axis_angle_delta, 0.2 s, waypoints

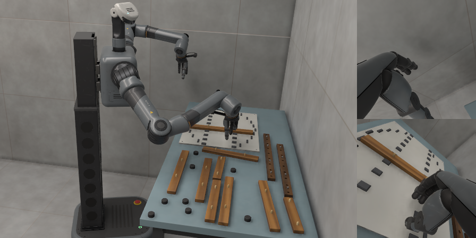R 564 -225 56, 2 4 -100, 41 91 4, 40, tips 17 19 124, 26 75 125, 6 75 124, -13 41 66. L 461 449 167, 0 0 -100, -26 -97 0, 96, tips 17 13 122, 29 -106 123, 6 -107 125, -18 -107 121. Base. Camera 20 -1840 814, 17 91 -38, 99 -16 4

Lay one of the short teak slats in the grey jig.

right position: -0.8 -5.2 -0.3; rotation: -0.01 0.33 -0.94 1.9; gripper: 4.0; thumb: 0.0 0.0 0.0; index: 0.0 0.0 0.0; middle: 0.0 0.0 0.0; ring: 0.0 0.0 0.1
left position: 0.0 0.0 0.0
base: 0.0 0.0 0.0
